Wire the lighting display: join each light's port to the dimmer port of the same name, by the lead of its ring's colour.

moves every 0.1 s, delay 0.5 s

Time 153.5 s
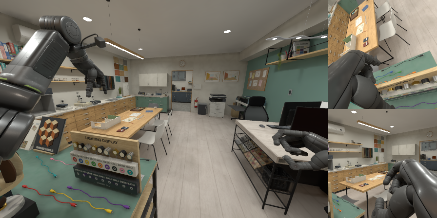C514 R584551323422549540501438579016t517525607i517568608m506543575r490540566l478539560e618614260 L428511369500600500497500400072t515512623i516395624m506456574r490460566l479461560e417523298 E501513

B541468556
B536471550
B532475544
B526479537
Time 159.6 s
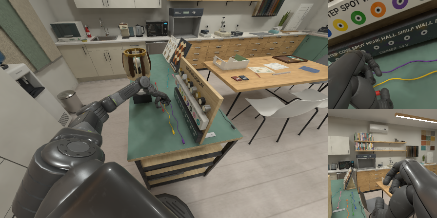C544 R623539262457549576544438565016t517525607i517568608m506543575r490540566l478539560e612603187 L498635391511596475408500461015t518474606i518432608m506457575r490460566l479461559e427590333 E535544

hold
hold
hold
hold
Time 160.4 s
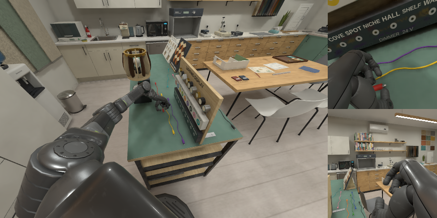C544 R623539262457549576544438565016t517525607i517568608m506543575r490540566l478539560e612603187 L498644396510596473406501466015t518474606i518432608m506457575r490460566l479461559e435592335 E535544

hold
L500505505500499500500
L499511511500498501500
L499517516500497501500
L499520516500497501500
L499518510500498500500
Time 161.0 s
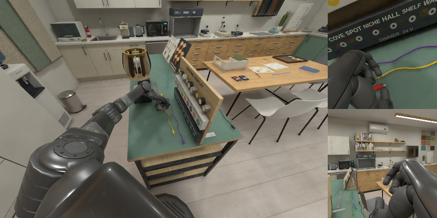C544 R623539262457549576544438565016t517525607i517568608m506543575r490540566l478539560e612603187 L498644396511596473406501466015t518474606i518432608m506457575r490460566l479461559e435592335 E535544

L500513504
L499506500
L499503499i499499501
Li499498501
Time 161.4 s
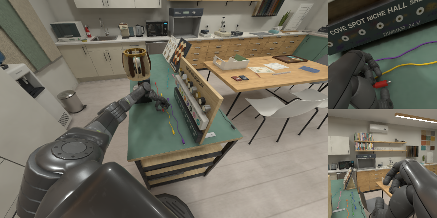C544 R623539262457549576544438565016t517525607i517568608m506543575r490540566l478539560e612603187 L497650401511596473407499462015t518474606i518432608m506457575r490460566l479461559e443592337 E535544

hold
Li499498502
hold
Li499497502
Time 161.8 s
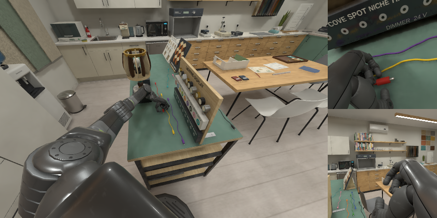C544 R623539262457549576544438565016t517525607i517568608m506543575r490540566l478539560e612603187 L498653403511596473408500462014t518474606i518433607m506457575r490460566l479461559e447592338 E535544

L498501500i499497502
L498500500
L499495500i499497502
L499489500i499497502
L499482493
L499477480i500501499e461501491
L499477472
L499485478
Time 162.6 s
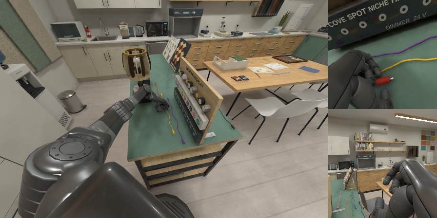C544 R623539262457549576544438565016t517525607i517568608m506543575r490540566l478539560e612603187 L498653403511596473407500462014t518474606i517432608m506457575r490460566l479461559e446592338 E535544

hold
Li500501500
hold
hold
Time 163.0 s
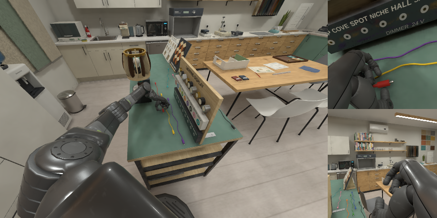C544 R623539262457549576544438565016t517525607i517568608m506543575r490540566l478539560e612603186 L497646398511596473408500462016t518474607i517430609m506457575r490460566l479461559e434591335 E535544

hold
L500490499
L500484499500501500500
L500487501500502500500
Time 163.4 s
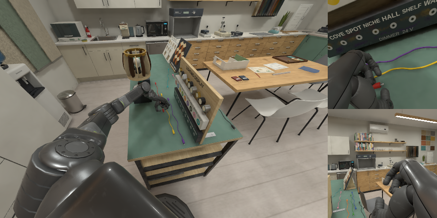C544 R623539262457549576544438565016t517525607i517568608m506543575r490540566l478539560e612603187 L497644395511596473408500462015t518474607i517431608m506457575r490460566l479461559e432592334 E535544

L501498502500502500500
L502508502
L502513502500501500500
L501510501
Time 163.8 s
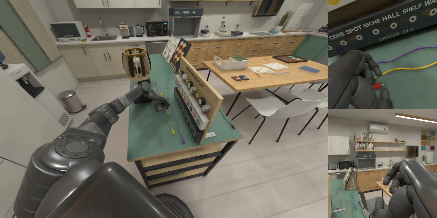C544 R623539262457549576544438565016t517525607i517568608m506543575r490540566l478539560e612603187 L498642395511596473408500462015t518474607i517432608m506457575r490460566l479461559e431591334 E535544

hold
hold
hold
L499504505t499499500
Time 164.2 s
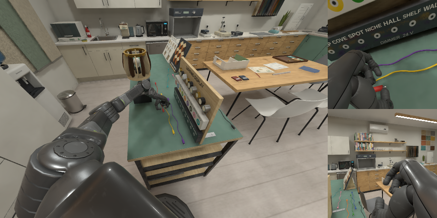C544 R623539262457549576544438565016t517525607i517568608m506543575r490540566l478539560e612603187 L498642396510596473407500464015t518474607i517432608m506457575r490460566l479461559e434591335 E535544

L499511512t500493498i501507497m500500498r500500498l500500499
L500517517501500499500t500498500i501503500m500500499r499500500l500500501
L500519517t501495498i501506498r500500499l501500500
L500518511t501487495i502512495m500500498r500500498l500499498
L500513504t500501500i500501500m500500501r500500501l501500500
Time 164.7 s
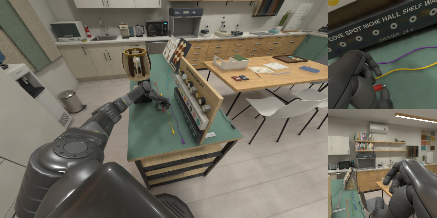C544 R623539262457549576544438565016t517525607i517568608m506543575r490540566l478539560e612603187 L498644396510596472407500464015t518474607i517432608m506457575r490460566l479461559e435591335 E535544

L499507500t500495498i501506498m500500499r500500499l500500499
R499499499 Lt500505502i499494503m500500502r500500501l500500501
Ll500500501
Lt500506503i499493503r500500501
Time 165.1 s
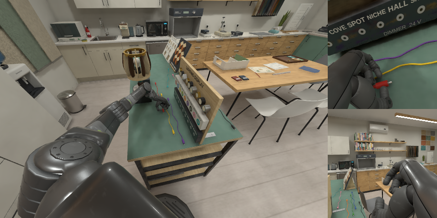C544 R623539262457549576544438565016t517525607i517568608m506543575r490540566l478539560e612603186 L498651402511596473407501464008t518469605i518437607m506457573r490460566l479461559e447591338 E535544

Li499495502
hold
Lt499497501i500504501
Li500505500
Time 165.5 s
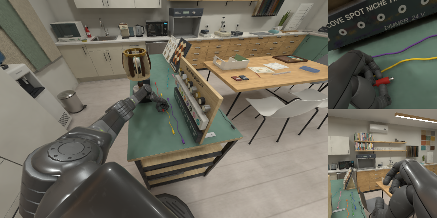C544 R623539262457549576544438565016t517525607i517568608m506543575r490540566l478539560e612603187 L498654403511596473407501464004t518467605i518439606m506457573r490460565l479461559e448591338 E535544

Lt500496500
Li501506500
Lt500498500i501506500
hold
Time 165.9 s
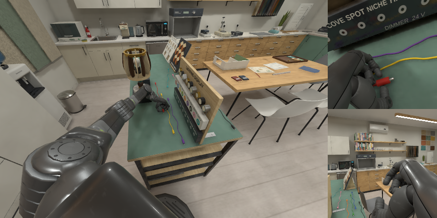C544 R623539262457549576544438565016t517525607i517568608m506543575r490540566l478539560e612603187 L498653403511596473407501464010t518470606i518434608m506457574r490460566l479461560e448591338 E535544

Lt500502500i500502499
Lt501491495i502511494m500500499r500500498l500500499
Lt502481489i504519487m500500497r500500497l500500497
Lt503475484i505523482l501500497
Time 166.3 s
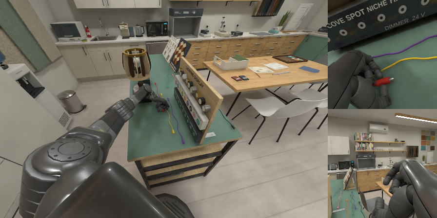C544 R623539262457549576544438565016t517525607i517568608m506543575r490540566l478539560e612603187 L498653403511596473407501464003t518467606i518440608m506457574r490460566l479461560e448591338 E535544

Lt503476484i505523483m500500497r500500497
Lt503476484m500500497r500500497l501499497
Lm500500497
Lm500500497r500500497
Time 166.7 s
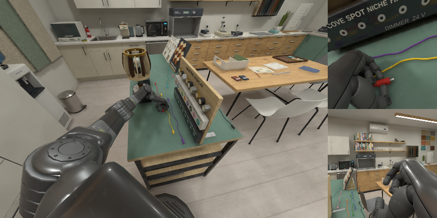C544 R623539262457549576544438565016t517525607i517568608m506543575r490540566l478539560e612603187 L498653403511596473407501464001t518466606i519443608m506457574r490460565l479461559e448591338 E535544

Lt503476483m500500497r500500497l500500498
hold
Li505524482m500500497r500499497l500500498
hold
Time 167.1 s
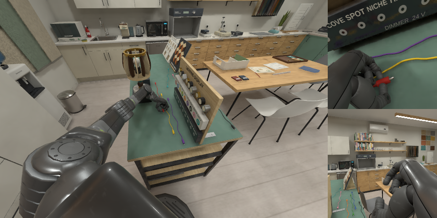C544 R623539262457549576544438565016t517525607i517568608m506543575r490540566l478539560e612603187 L498653403511596473407501464000t518464606i519444607m506457570r490460561l479460555e448591338 E535544

L500498497499499500500
L501493494499498499500m500499498r499499499l500499499
L501487492499497497500
L500481491499495496500t503479486i505522485r499499499l500499499
